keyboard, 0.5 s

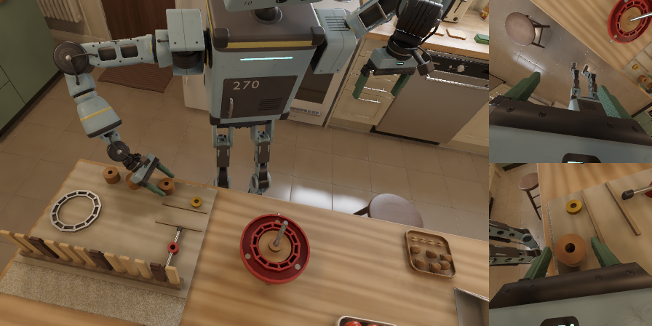R -208 943 605, 74 65 -19, -24 -1 -97, 76. L 411 492 651, 0 100 0, -98 0 -20, 110. Base. Camera 986, 7 79 61, 100 -9 0

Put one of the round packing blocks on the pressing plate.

R> f1 x40
